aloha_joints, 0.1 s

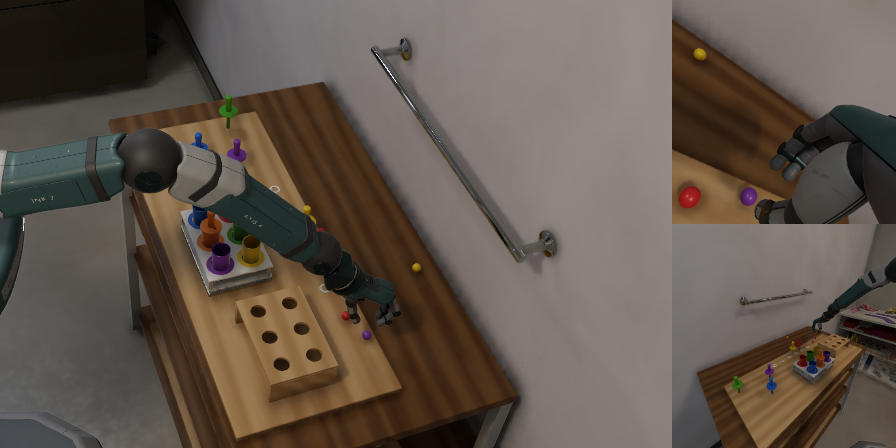R joints -2 67 67 9 0, 781 42 881, 0 0 -100, 100 4 0, 30, tips 15 25 124, 23 69 125, 6 70 125. Torso joints 724. Base. Camera 488 -1052 2302, 13 68 -72, 99 -7 10
[-0.038, 1.164, 1.171, 0.160, -0.002, 0.31, 0.015, 0.025, 0.124, 0.023, 0.069, 0.125, 0.006, 0.070, 0.125, 0.724, 0.000, 0.000, 0.000]

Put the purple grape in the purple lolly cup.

[-0.039, 1.217, 1.115, 0.163, -0.001, 0.31, 0.015, 0.025, 0.124, 0.023, 0.069, 0.124, 0.006, 0.070, 0.125, 0.724, 0.000, 0.000, 0.000]
